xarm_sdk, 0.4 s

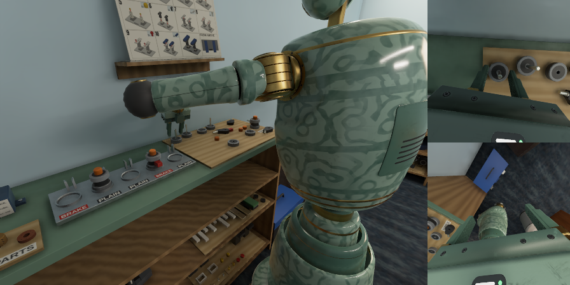R 410 -377 177, 0 0 -100, -38 -93 0, 110. L 529 366 56, 33 4 -94, 8 -100 -2, 43. Base. Camera -303 610 371, 81 -43 -40, -47 -88 -2
right.set_servo_cartesian([409.5, -377.0, 177.4, 180.0, 0.3, -22.1])
right.set_gripper_position(850)
left.set_servo_cartesian([528.9, 366.1, 55.8, -179.1, -19.2, 4.1])
left.set_gripper_position(335)
base.move(0.0, 0.0, 0.0)

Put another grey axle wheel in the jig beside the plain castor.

left.set_servo_cartesian([529.1, 365.2, 48.5, -179.1, -19.3, 4.1])
